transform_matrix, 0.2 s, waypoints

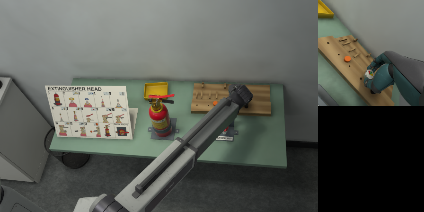R 823 -223 92, 0 0 -100, 93 36 0, 25, tips 15 28 122, 23 68 123, 6 68 123, -8 30 73, -16 31 63. Base. Camera -134 -367 1557, 48 28 -83, 29 -94 -15
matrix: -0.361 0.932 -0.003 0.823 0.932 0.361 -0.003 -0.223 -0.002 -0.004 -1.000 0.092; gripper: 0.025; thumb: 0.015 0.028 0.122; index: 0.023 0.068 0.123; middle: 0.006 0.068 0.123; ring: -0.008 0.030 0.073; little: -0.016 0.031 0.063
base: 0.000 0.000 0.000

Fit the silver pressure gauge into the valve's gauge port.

matrix: -0.361 0.932 -0.003 0.824 0.932 0.361 -0.003 -0.223 -0.001 -0.004 -1.000 0.142; gripper: 0.010; thumb: 0.016 0.043 0.117; index: 0.022 0.061 0.121; middle: 0.006 0.059 0.120; ring: -0.008 0.029 0.069; little: -0.015 0.030 0.059
